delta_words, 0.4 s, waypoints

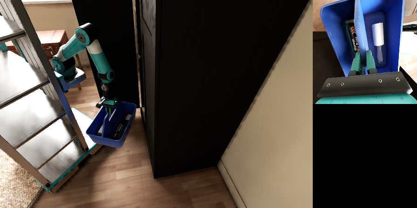R -304 838 795, -6 97 -25, -97 0 23, 12. Camera 1452, 1 69 72, 100 -2 0

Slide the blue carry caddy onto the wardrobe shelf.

R right 2 up 88 away 126 cw 15 close 12
